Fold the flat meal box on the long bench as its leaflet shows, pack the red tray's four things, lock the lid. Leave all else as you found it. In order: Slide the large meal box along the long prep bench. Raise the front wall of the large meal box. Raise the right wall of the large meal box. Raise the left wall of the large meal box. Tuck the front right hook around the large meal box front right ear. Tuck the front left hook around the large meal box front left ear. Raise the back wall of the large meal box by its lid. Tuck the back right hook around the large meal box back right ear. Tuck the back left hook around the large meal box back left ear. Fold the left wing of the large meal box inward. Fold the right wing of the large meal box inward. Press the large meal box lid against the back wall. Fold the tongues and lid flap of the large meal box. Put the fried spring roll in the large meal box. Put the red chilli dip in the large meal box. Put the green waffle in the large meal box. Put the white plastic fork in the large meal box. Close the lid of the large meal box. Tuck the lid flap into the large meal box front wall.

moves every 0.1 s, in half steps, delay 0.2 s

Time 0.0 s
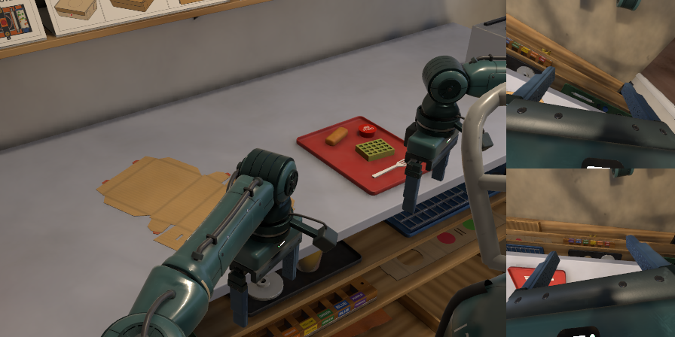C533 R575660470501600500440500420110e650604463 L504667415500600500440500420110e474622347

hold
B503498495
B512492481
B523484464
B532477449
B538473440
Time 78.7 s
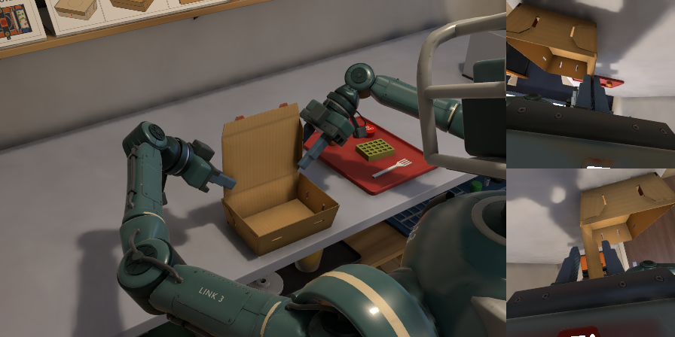C533 R522675519437563455556498417038e619649503 L489676502567564537450502586002e466650409

R536442526487520493500
R520434520476538485490
R500432511466552478500
R487434504459560476493e507456504
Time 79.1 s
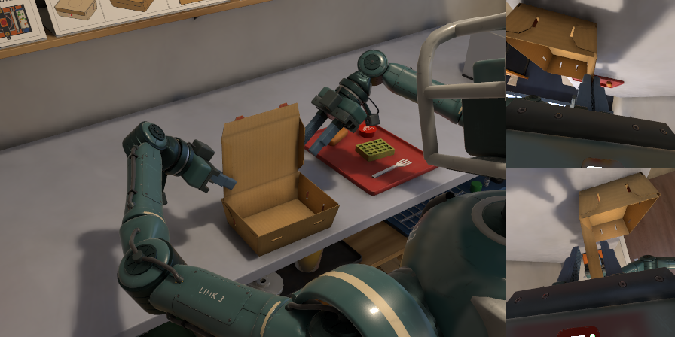C533 R528665524435563458547490412029e624644504 L489676502567564537450502586002e466650409

R484438502457562475500
R484436502456564474493
R482438502456564474500
R477442500457564475495
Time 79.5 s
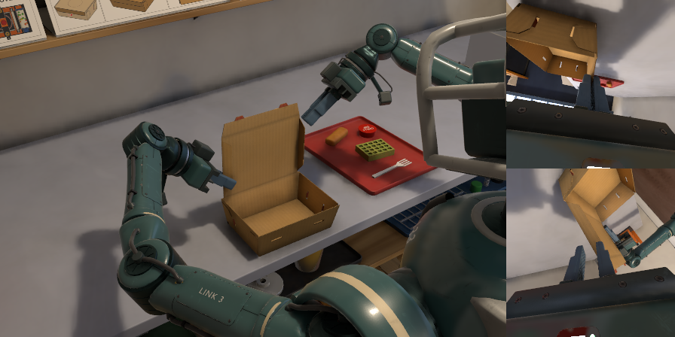C533 R526650525431566469500458409015e625634504 L489676502567564537450502586002e466650409

R467450493456564474500
R459462485457564475495e459446496
R450476479462560476500e457452492
R450486479466550481500e453466491
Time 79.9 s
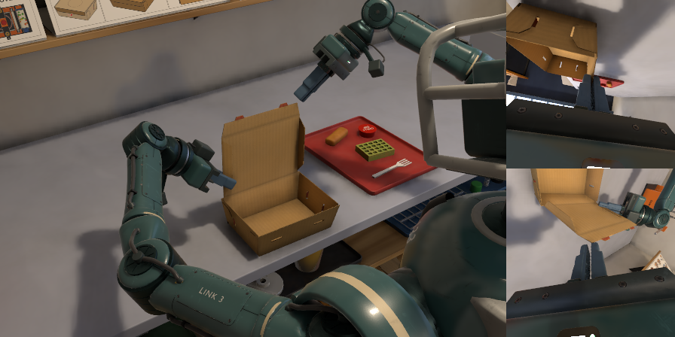C533 R520638523434572480450438440001e618623503 L489676502567564537450502586002e466650409

R467496488480530489500
R490498496
hold
hold
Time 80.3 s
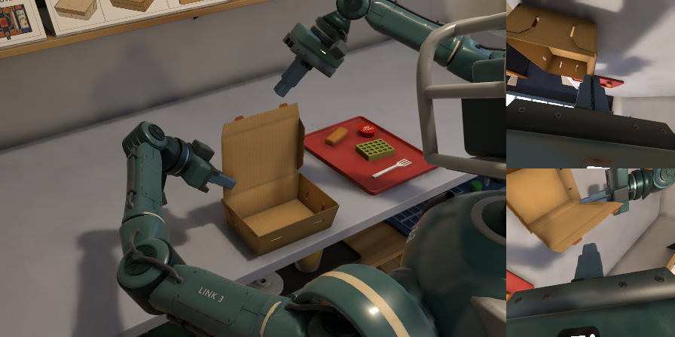C533 R511636520439577485428437471000e611618502 L489676502567564537450502586002e466650409

hold
hold
hold
R504512496
R506522491499500499500
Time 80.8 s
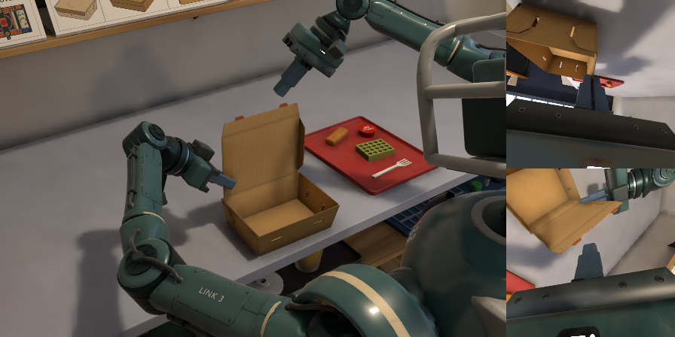C533 R512636520438577485428437471000e611618502 L489676502567564537450502586002e466650409

R507524490
R507520490500500500500
R506516491507500504500
R503516497516500507500
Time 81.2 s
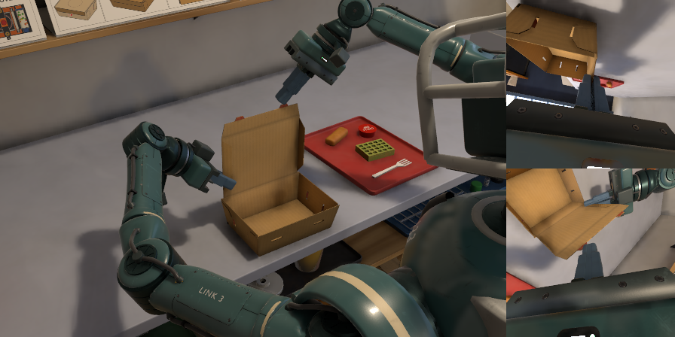C533 R513639518438577484429436471000e615621503 L489676502566565537450502586002e466650409

R500514500526500514500
R500510503538500521500
R499514507547500526500e558512498
R496516510551500528500e557518496
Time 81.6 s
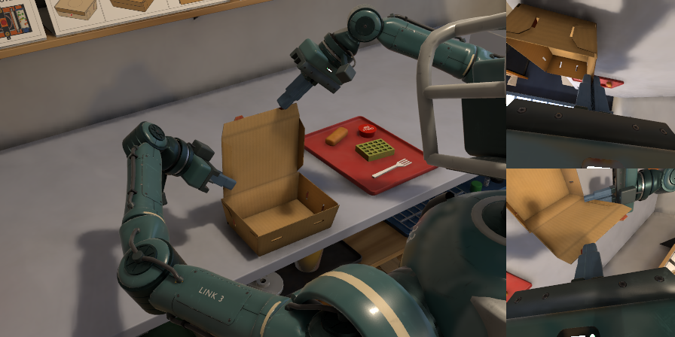C533 R513641517429570499436435458000e623623503 L489676502566565537450502586002e466650409

R497518509548500525500e545524497
R496518507538500521500e534522497
R499516504521500510500
R501512499503500500500
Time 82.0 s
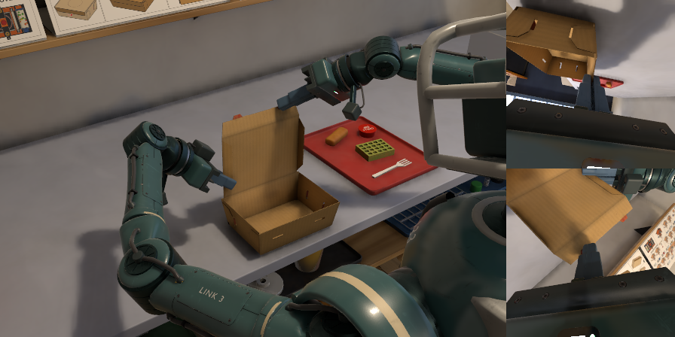C533 R512642518415549521450441436000e633627503 L489676502566565538449502586002e466650409

R510500484484500490500
R517488472469500481500
R510472481459500474500
R500462500453500471500
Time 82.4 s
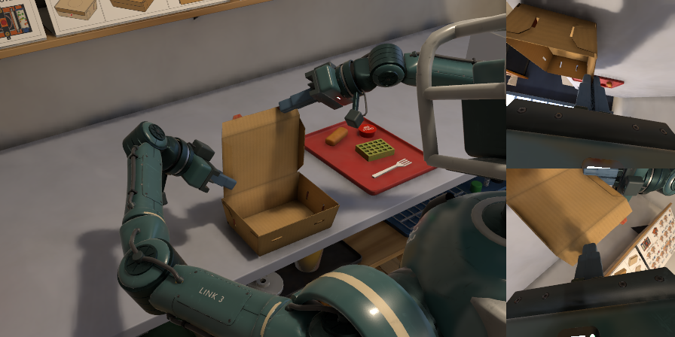C533 R515641515418555516447439442000e633626503 L489676502567564537450502586002e466650409

R490460513450500471500
R488464519456498474500
R492478511473498485500
hold
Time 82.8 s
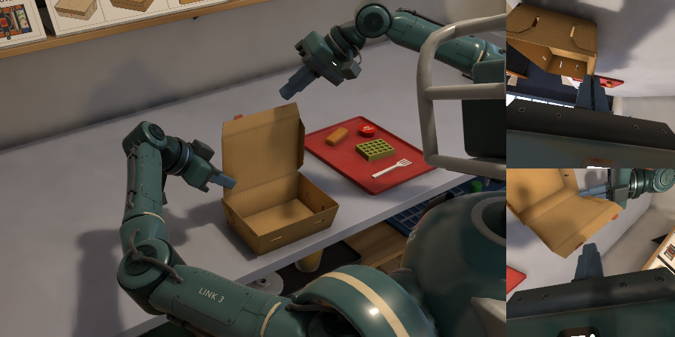C533 R513633517433574493433436463000e618619502 L489676502567564538450502586002e466650409

hold
hold
R499500501
hold
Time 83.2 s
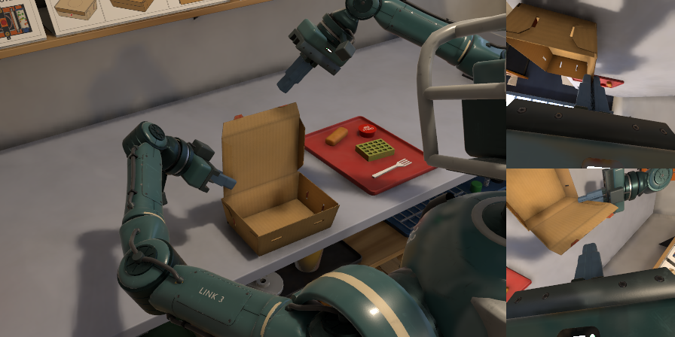C533 R513632518435575490431436466000e616618502 L489676502567564537450502586002e466650409

R489502497497500497500
R462508485490500493500
R436512477484500490500e428488488
R423514473481500490500e412488481
R425512471481500490500
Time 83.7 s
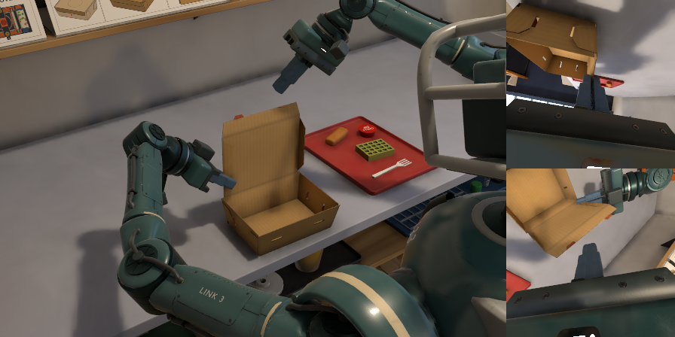C533 R507634515438577486429437469000e606616501 L489676502567564537450502586002e466650409

R430512474481500490500
R443508481487500493500
R470504490494502497500
R494504494
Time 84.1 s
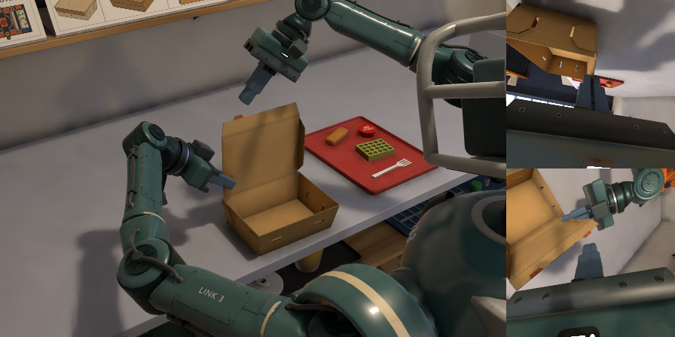C533 R492636509444579474424439477000e586616494 L489676502567564537450502586002e466650409

R507512493
R510520487
R508520486
R507514487503498500500
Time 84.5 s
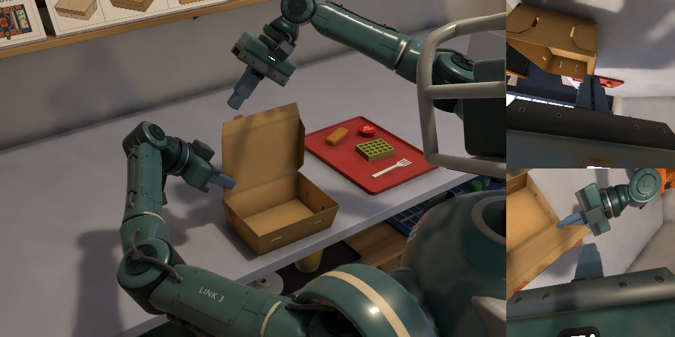C533 R490638507444579474423439479000e588617495 L489676502567564537450502586002e466650409

R504512493509500503500
R503512497517500508500
R501514501531500517500e554502516
R500518503543500522500
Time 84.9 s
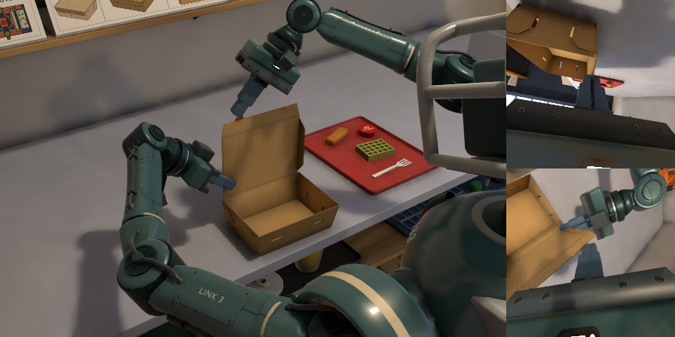C533 R491640505442578478426438476000e594618498 L489676502567564538450501586002e466650409

R499512507548500528500
R497512509551500528500
R497514509547500526500
R499512504534500519500
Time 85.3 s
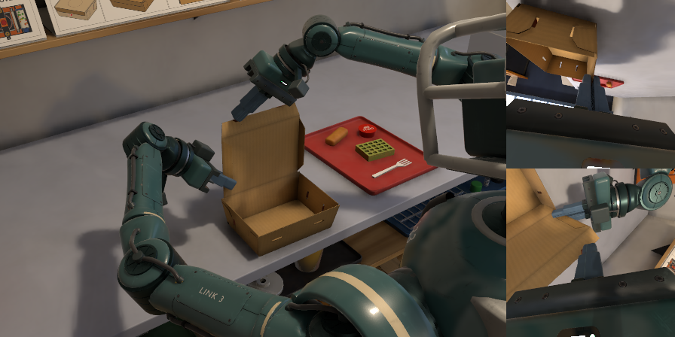C533 R491641505427568502438435456000e606619501 L489676502567565537450502586002e466650409

R500510503517500508500
R504504496499500496500
R512492481480500486500e496482496
R515480476466500478500e483472492
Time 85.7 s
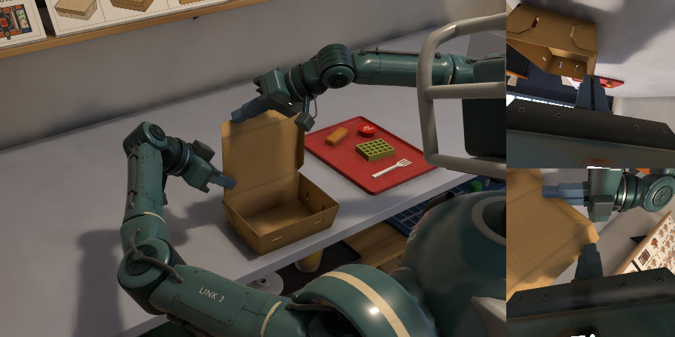C533 R491642506419556515447438443000e610620502 L489676502567565537450502586002e466650409

R506470491456500474500
R493466507453500474500
R486468517456500474500
R486472520462498476500
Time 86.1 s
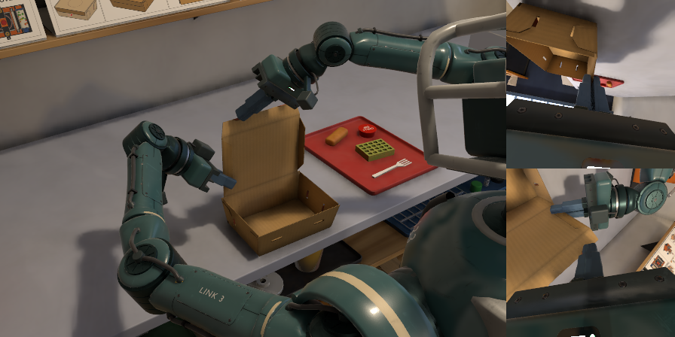C533 R493638503430571498435435460000e602615500 L489676502567565538450502586002e466650409

R492482514476498488500
hold
R500500503500502500500
hold
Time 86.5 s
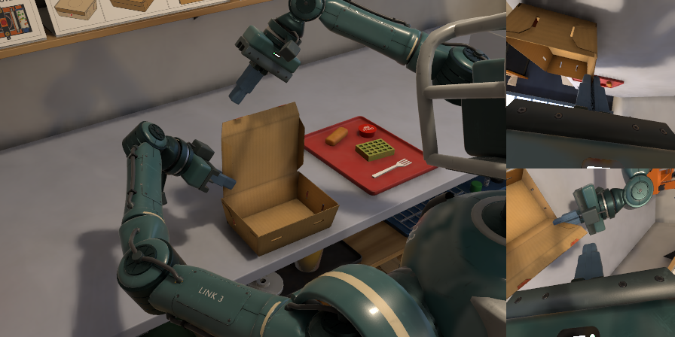C533 R490633507441578479427437474000e590614495 L489676502567565537450502586002e466650409

hold
hold
hold
hold
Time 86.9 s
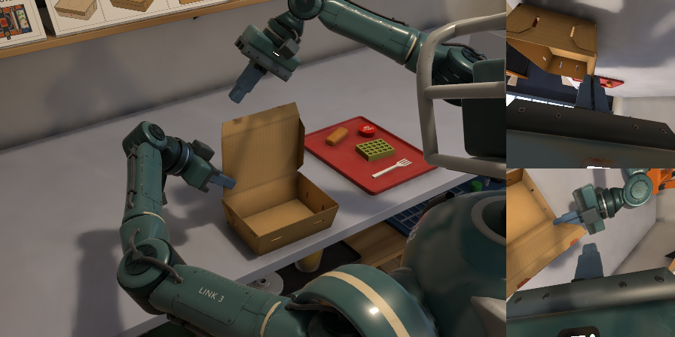C533 R490633507441578480426437474000e591614495 L489676502567564537450502586002e466650409

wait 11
R537494508500500500512
R572488515500500500526 L499500501
R591484522500498500500e582498522 L494500511
R595488520500496497532e578498517 L488500521
R592496517506490491500e565498511 L485500524
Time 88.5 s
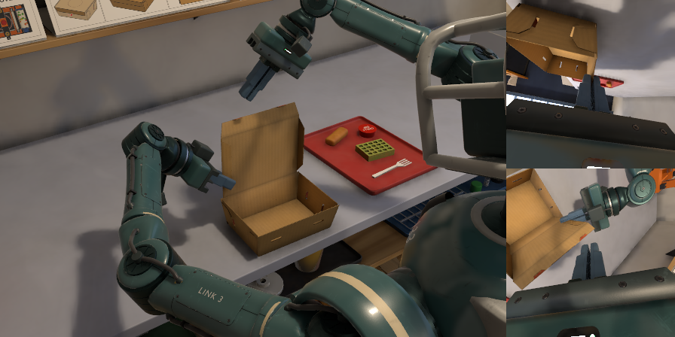C533 R501631509441578480427437474012e603614499 L488676503567565537450502586002e467650410

R586506514508482486528e550496504 L486500523501500501510
R579516510514476480500 L490500510
R578524509518472476524 L499500499500500500521
R576526508518468473500 L501500493
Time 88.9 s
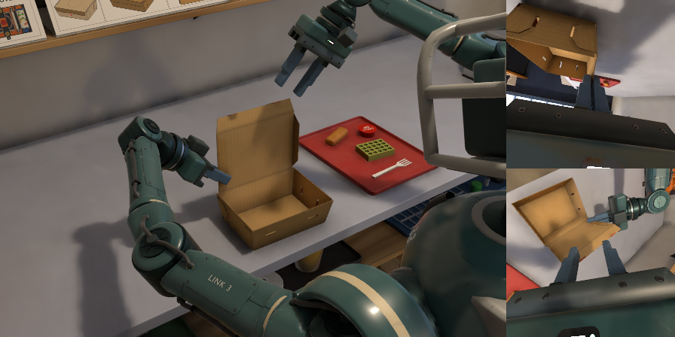C533 R520631514448583479425444463048e615613501 L485676507567565537450501587008e472647416

R575524509518468473520 L501498493500498500516
R574524508518470473500 L503498491
R575524509518470473520 L498494490
R575526509519468474500e531494497 L479478485
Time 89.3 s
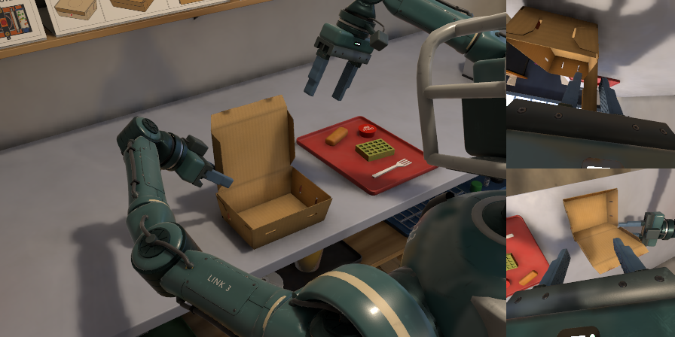C533 R537636516470594483429466439080e620613501 L486676506566565538449501586037e469648413

R575526509519470474520 L459460474500502500494
R576524508518470473500 L446456455500502503500e469476469
R569522509515472476500e534494494 L444464440497502506489e460480452
R541514504511482486500e523492494 L447476429496504507500e460488444
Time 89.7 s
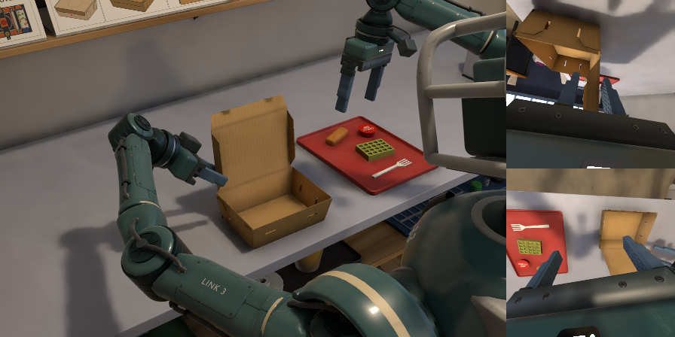C533 R554642518491599493441489420109e628612501 L480670501566565537450501587031e465644408

R513504501 L451484421494504509487e460492438
L452488417494504509500
L452488417494506509488
L454488421494506509500
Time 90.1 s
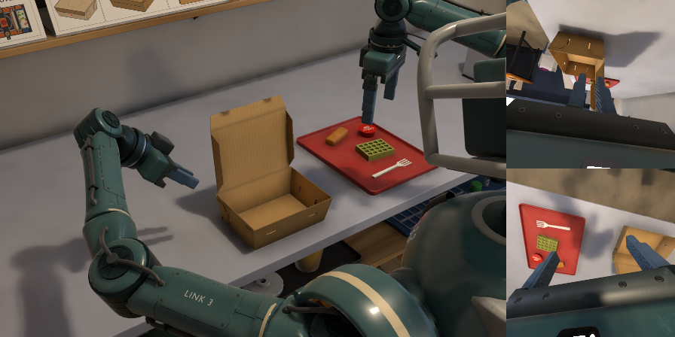C533 R561644520500600500450500413110e631611500 L468665484563570534452501587009e456642394

L460490430496504507500
L477494458
L493498487499502501500
hold
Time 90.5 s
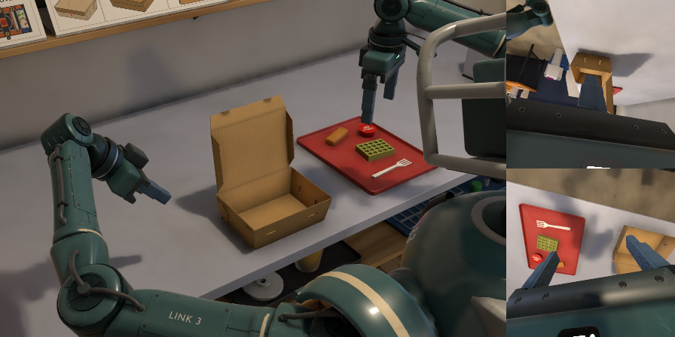C533 R561644519500600500450500414110e631611500 L460662468560574530454501589000e452642384

hold
hold
B504496500
B511489500
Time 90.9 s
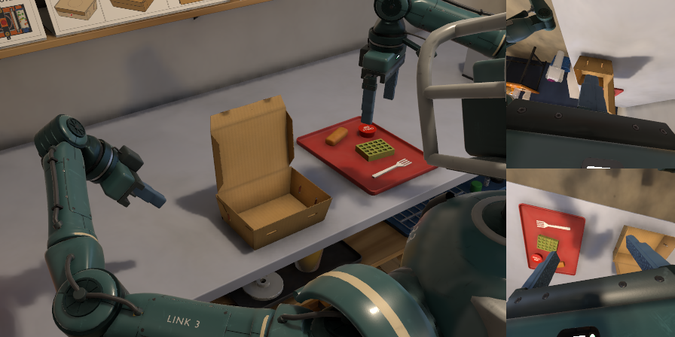C533 R561644519500600500450500414110e631611500 L459662468560575529455501589000e452642384

B518481499
B524475499
B528471499
B530469499
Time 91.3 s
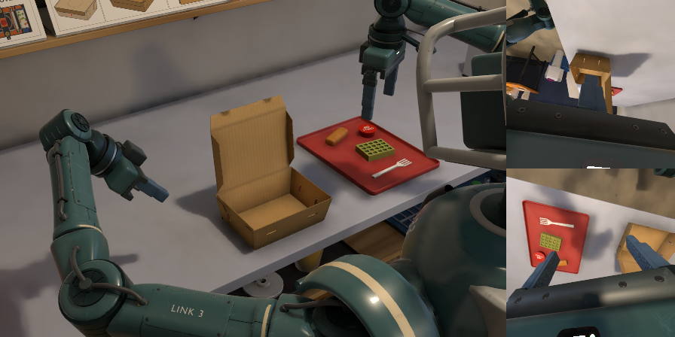C533 R563644527500600500450500414110e633611510 L461662476560575529455501589000e454642395

B530469499
B527472499
B522477499
B517482500
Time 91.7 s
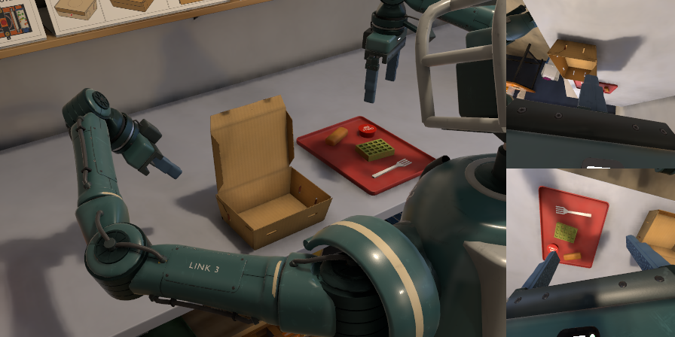C533 R567644546500600500449500414110e637611528 L465662495560575529455501589000e458642413

B510490500
hold
hold
hold
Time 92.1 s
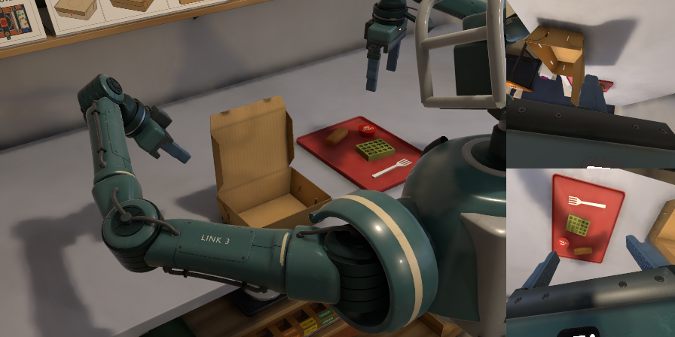C533 R569645556500600499449500414110e638611535 L467662504560575528455502590000e459642421

hold
hold
hold
R488530521500466500487
R475560543500434500473
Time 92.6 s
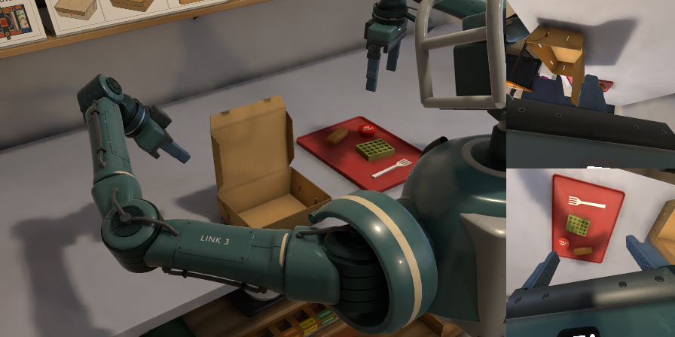C533 R569644555500600500449500414110e638611535 L467662503560575529455501589000e459642420

R470572551500422500500
R469568548500422500472
R469570548500420500500e462526508
R471570550503420500476
